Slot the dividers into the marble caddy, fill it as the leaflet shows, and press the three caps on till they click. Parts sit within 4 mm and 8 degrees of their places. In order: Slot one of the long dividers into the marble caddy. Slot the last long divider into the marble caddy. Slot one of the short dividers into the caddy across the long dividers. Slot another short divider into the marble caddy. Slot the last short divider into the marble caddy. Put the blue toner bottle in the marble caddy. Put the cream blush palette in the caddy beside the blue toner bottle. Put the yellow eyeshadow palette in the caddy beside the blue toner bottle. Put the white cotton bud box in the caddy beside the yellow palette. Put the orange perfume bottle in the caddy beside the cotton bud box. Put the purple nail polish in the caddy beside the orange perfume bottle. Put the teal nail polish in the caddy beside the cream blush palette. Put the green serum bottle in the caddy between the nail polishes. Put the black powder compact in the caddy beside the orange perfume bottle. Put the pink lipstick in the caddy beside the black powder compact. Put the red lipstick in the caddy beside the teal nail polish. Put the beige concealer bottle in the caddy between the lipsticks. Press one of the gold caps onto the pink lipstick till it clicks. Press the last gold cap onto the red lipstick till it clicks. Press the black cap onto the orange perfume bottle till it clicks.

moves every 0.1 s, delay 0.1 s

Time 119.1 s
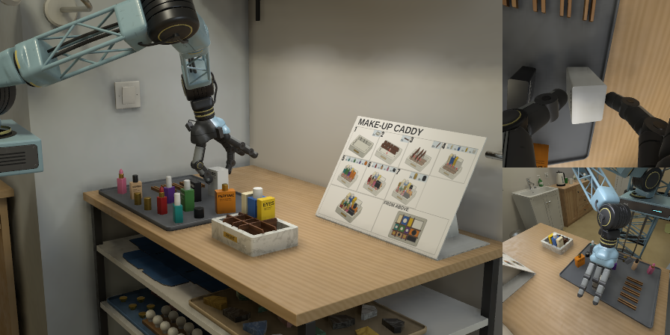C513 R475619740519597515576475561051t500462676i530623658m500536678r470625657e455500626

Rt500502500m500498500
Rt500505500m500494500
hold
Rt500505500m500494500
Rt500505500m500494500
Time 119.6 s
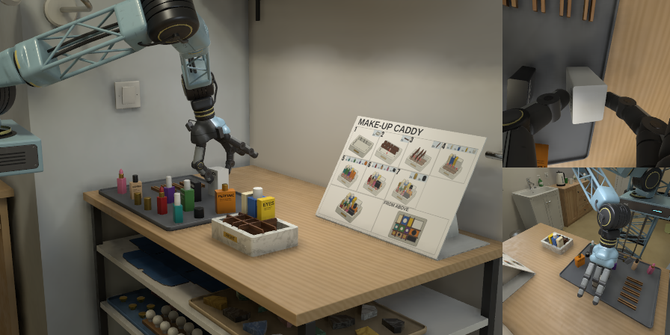C513 R475619740519597515576475561040t500467676i530623658m500530679r470625657e455500626

Rt500501500m500498500
Rt500505499i500499500m500492498r500498502
Rt500509497i500496503m500485495r500493506
Rt500513496i500492506m500480493
Ri500493506r500492506
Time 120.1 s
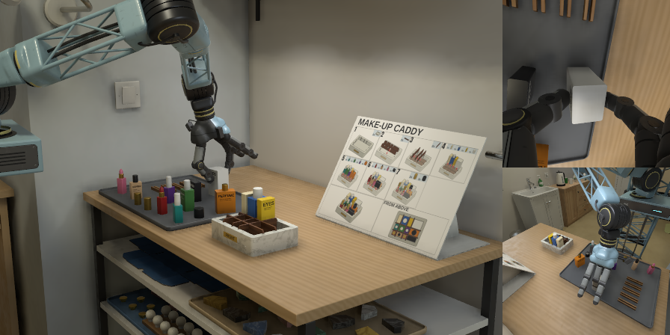C513 R475619740519597515576475561038t500467676i530615665m500528678r470620661e455500626

Rt500514496i500495504m500481494r500492506
Ri500497502r500492506
Rr500492505
R500498500r500492505
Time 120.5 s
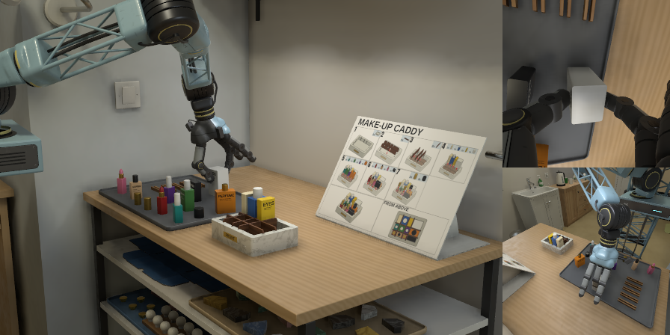C513 R475619740519597515576475561037t500467676i530609669m500528678r470611668e455500626

R500491500i500498501r500492505
R500483498i500497502r500492505
R503475491e492486486
R507469481i500496502e489484476
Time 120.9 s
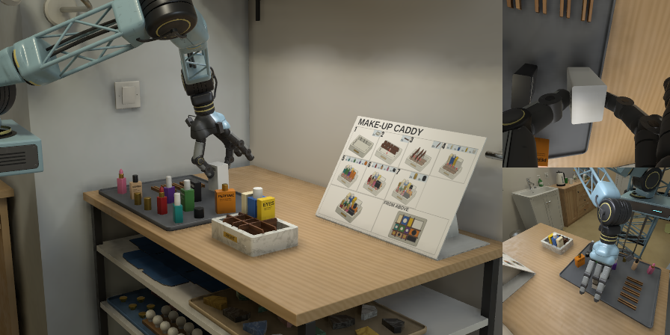C513 R476610738520597515575475561037t500467676i530606671m500528678r470601674e453496623

R512469466500501500500i500498501r500498501e485482465
R516471455e482483456
R519476448500501501500i500497501e480487451
R521480444e478490451
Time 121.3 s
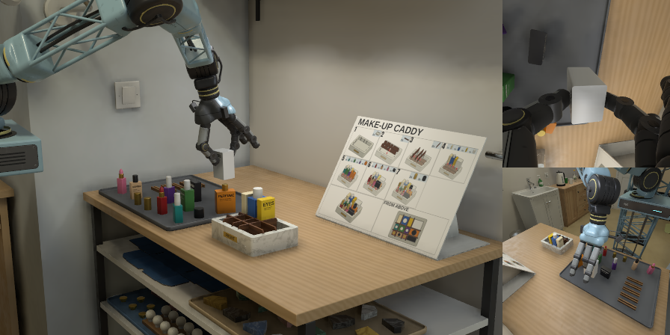C513 R484598717520597515576475560037t500467676i530603673m500528678r470599675e445489605

R522484442500501500500e477494451
R522485441500502500500i500495502r500499500e476496453
R521485441e475497456
R521485442i500495502r500498500e475499459
